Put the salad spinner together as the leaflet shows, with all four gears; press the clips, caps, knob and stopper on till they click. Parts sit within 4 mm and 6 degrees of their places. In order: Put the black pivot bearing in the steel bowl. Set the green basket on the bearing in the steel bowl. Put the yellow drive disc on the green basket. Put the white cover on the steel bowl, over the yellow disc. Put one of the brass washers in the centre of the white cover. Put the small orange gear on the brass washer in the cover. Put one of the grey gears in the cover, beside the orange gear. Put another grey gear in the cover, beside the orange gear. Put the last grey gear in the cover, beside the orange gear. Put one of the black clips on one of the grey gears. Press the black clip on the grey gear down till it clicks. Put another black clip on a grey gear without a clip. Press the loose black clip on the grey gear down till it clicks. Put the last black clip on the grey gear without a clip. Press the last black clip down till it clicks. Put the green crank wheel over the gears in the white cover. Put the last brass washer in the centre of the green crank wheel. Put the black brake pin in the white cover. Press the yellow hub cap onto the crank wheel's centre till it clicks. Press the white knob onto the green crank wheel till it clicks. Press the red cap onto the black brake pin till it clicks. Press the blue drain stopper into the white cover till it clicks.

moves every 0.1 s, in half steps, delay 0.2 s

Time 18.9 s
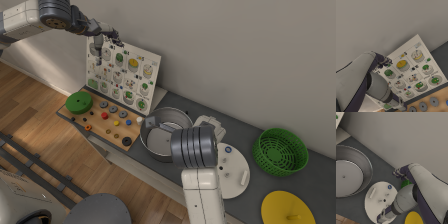C556 R522620304500600500550500586096t515488623i521606624m504606625r487607622l472604602e521624220 L448602386500600500450500414096t515512623i521394624m504394625r487393622l472396602e356580369

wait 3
R500502500e498492490 L500502500e497496503
Re495484485 Le496492504
Re497478480 Le497488506
Re495476479 Le496488507
Re495472476 Le496484507
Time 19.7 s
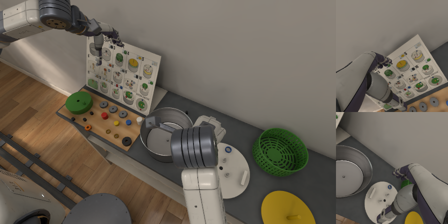C556 R522620304500600500550500586096t515488623i521606624m504606625r487607622l472604602e520622218 L448602385500600500450500414096t515512623i521394624m504394625r487393622l472396602e356578370

Re494466472 Le495482506
Re492460471 Le496482507
Re491454469 Le495480509
Re491448466 Le495476509
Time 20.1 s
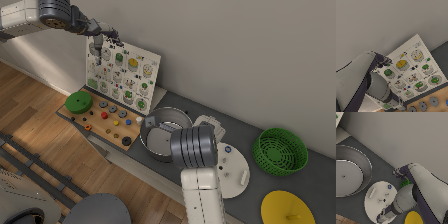C556 R522620304500600500550500586096t515488623i521606624m504606625r487607622l472604602e519615213 L448602386500600500450500414096t515512623i521394624m504394625r487393622l472396602e355575371

Re491442466 Le495476509
Re491440469 Le495476509
Re489436471 Le496476507
Re492436473 Le496476507
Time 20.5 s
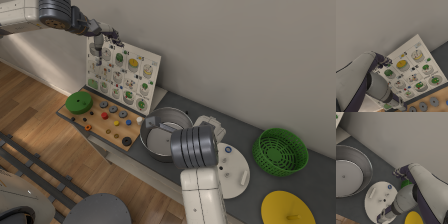C556 R522620304500600500550500586096t515488623i521606624m504606625r487607622l472604602e517604206 L448602385500600500450500414096t515512623i521394624m504394625r487393622l472396602e354570373

Re491438478 L500502500e497476506
Re492440482 Le497476506
Re494440483 Le497476506
Re494444486 Le497478506
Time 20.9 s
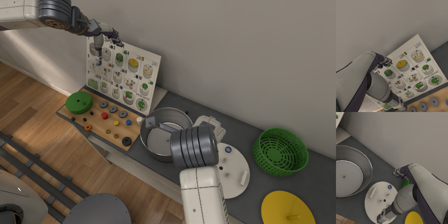C556 R522620304500600500550500586096t515488623i521606624m504606625r487607622l472604602e516592202 L448602386500600500449500414096t515512623i521394624m504394625r487393622l472396602e353565374

Re495446490 Le497478506
Re497446492 Le499476504
Re497450494 Le499476504
Re498456496 L500500500e499480504
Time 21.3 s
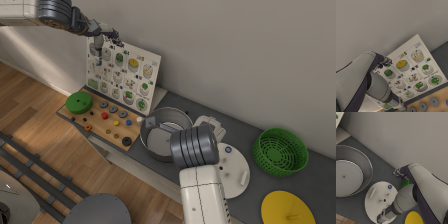C556 R522620304500600500550500587096t515488623i521606624m504606625r487607622l472604602e515581200 L448602386500600500450500414096t515512623i521394624m504394625r487393622l472396602e353560375

R500500500e500464497 Le500482503
Re499472499 Le500484503
R500498500e499478499 L500500500e500488503
Re500484500 L500498500e499492501
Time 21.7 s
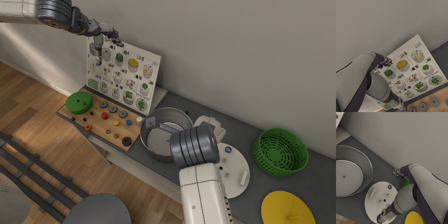C556 R522620304500600500550500587096t515488623i521606624m504606625r487607622l472604602e514573199 L448602386500600500450500414096t515512623i521394624m504394625r487393622l472396602e352557376

Le499496501
R500498500
hold
hold
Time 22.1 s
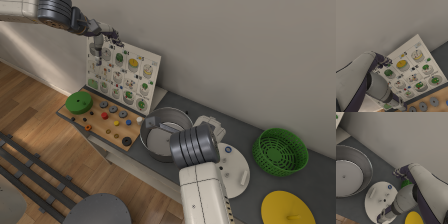C556 R522620304500600500550500586096t515488623i521606624m504606625r487607622l472604602e514571199 L448602386500600500449500414096t515512623i521394624m504394625r487393622l472396602e352556376

hold
B500494500
B500482500
B500468500
B500456500
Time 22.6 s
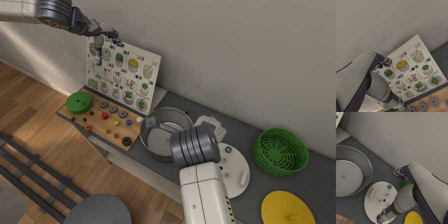C556 R523619303501600500550500586096t515488623i521606624m504606625r487607622l472604602e517571197 L450602385501600500450500414096t515512623i521394624m504394625r487393622l472396602e355556375

B500447500
B500441500
B500440500
B500441500
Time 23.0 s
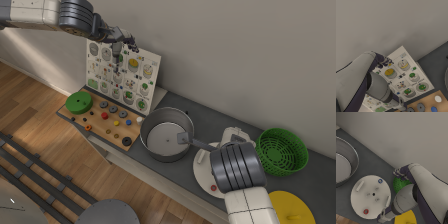C556 R544620291500600500550500586096t515488623i521606624m504606625r487607622l472604602e536571186 L470602373500600500449500414096t515512623i521394624m504394625r487393622l472396602e374556364

B500445500
B500451500
B500462500
B500474500
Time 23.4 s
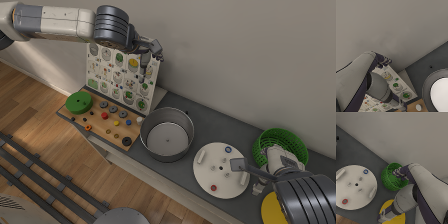C556 R565620278500600500550500586096t515488623i521606624m504606625r487607622l472604602e558571174 L492602360500600500450500414096t515512623i521394624m504394625r487393622l472396602e396556351

B500488500
hold
hold
hold
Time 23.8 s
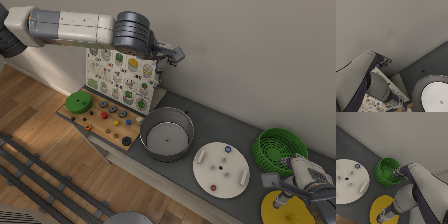C556 R572620275500600500550500586096t515488623i521606624m504606625r487607622l472604602e564571170 L498602356500600501450500414096t515512623i521394624m504394625r487393622l472396602e402556348

hold
hold
B500500500
L501504496497500497500
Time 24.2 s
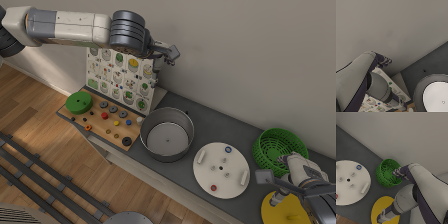C556 R571620275500600500550500586096t515488623i521606624m504606625r487607622l472604602e563571171 L498602357500600500449500414096t515512623i521394624m504394625r487393622l472396602e401556348

L504508487488498492500
L512516473477498487500
L524520454465496478500
L532520440452492472500
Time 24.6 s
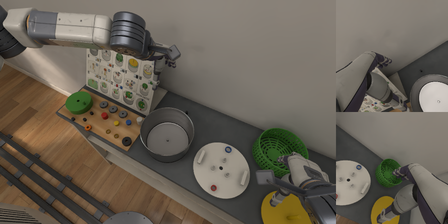C556 R570619275500600500550500586096t515488623i521606624m504606625r487607622l472604602e563571171 L498604354505600493450496413096t515512623i521394624m504394625r487393622l472396602e401558348

L535514428441490466500e485546505
L536506418430486461500e480554503
L536490415420480457500e473564502
L533472418407474456500
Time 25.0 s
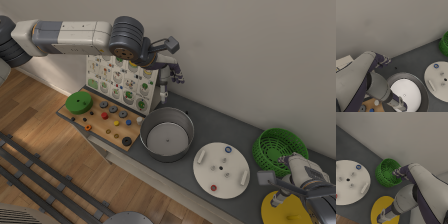C556 R571620275500600500550500586096t515488623i521606624m504606625r487607622l472604602e563571171 L506606338528586457452473416096t515512623i521394624m504394625r487393622l472396602e398567349

L529450431395468456500
L523430450384464457500
L511414480376460457500
L496404516366456459500
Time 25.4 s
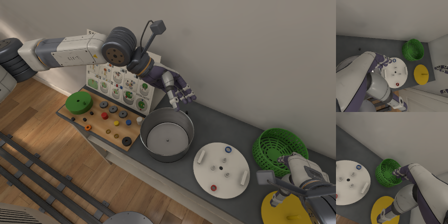C556 R571620275500600500550500586096t515488623i521606624m504606625r487607622l472604602e563571171 L514595323559529425454435439096t515512623i521394624m504394625r487393622l472396602e392583348

L479406554359454460500e443586471
L459416593356456463500
L439436626353456463500
L418464651350456463500
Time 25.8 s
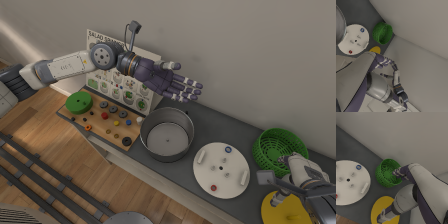C556 R571620275500600500550500586096t515488623i521606624m504606625r487607622l472604602e563571171 L509571337575442470441420507096t515512623i521394624m504394625r487393622l472396602e381600343

L399498663353458463500
L380532668356460460500
L367562658363460459500
L358588644367458457500
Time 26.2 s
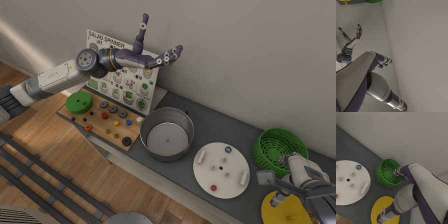C556 R571620275500600500550500586096t515488623i521606624m504606625r487607622l472604602e563570171 L491570368559434547420461545096t515512623i521394624m504394625r487393622l472396602e367613333

L355606622374458458500
L358618595386458458500
L362620571397458461500e443520446
L368620546406458463500e445512451
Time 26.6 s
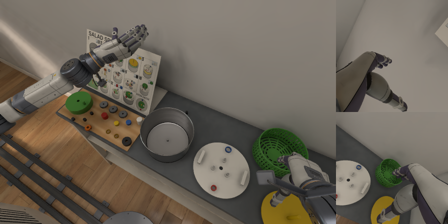C556 R571620275500600500550500586096t515488623i521606624m504606625r487607622l472604602e563570171 L462592395525489596407523527096t515512623i521394624m504394625r487393622l472396602e354621321

L379610526417460466500e451504456
L394600510427462470500
L407588500437466474500
L423572494448470479500
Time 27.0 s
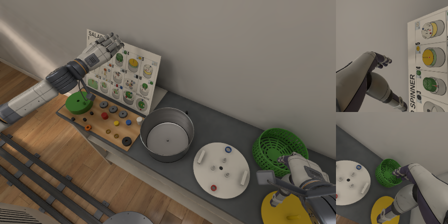C556 R571619275500600500550500586096t515488623i521606624m504606625r487607622l472604602e563571171 L436617401504543590415548480096t515512623i521394624m504394625r487393622l472396602e344622312

L439556489458474483500
L453542489467480488500
L470528491479486494500
L483516495489492498500
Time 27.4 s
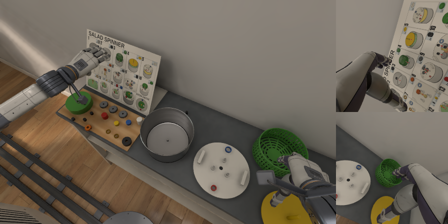C556 R571620275500600500550500586096t515488623i521606624m504606625r487607622l472604602e563571171 L423630399497569573427548451096t515512623i521394624m504394625r487393622l472396602e339622307

hold
hold
L500500500500500500500
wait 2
R499500501
R494500503502502504500
R489500506505504510500
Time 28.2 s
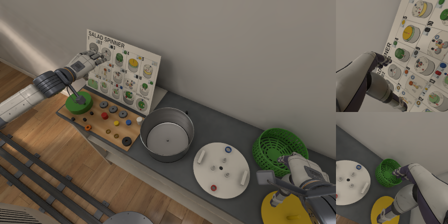C556 R571620275500600500550500586096t515488623i521606624m504606625r487607622l472604602e563571171 L421632398495572569429546446096t515512623i521394624m504394625r487393622l472396602e338622306

R481500512508508515500
R474500516511510521500
R465500522514514526500
R460498525517516535500
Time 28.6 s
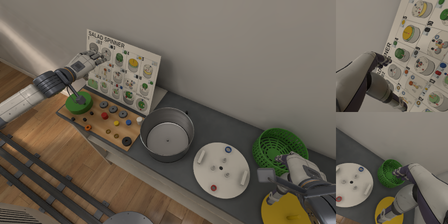C556 R568620277492600504553501585096t515488623i521606624m504606625r487607622l472604602e564572171 L421632398495572569429546446096t515512623i521394624m504394625r487393622l472396602e338622306

R453494530518520542500
R447488533518522548500e503508506
R442484536519526553500e503510508
R439478539519528562500e503510508
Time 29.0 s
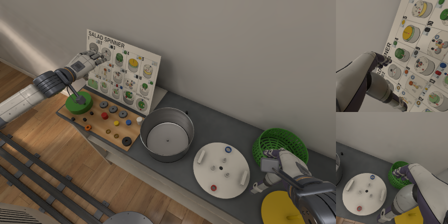C556 R558619283469594517562506578096t515488623i521606624m504606625r487607622l472604602e564574172 L421632398495572569429546446096t515512623i521394624m504394625r487393622l472396602e338622306

R436474539516530567500e504508507
R435464540516532573500
R436458541514534579500
R440454540510534586500
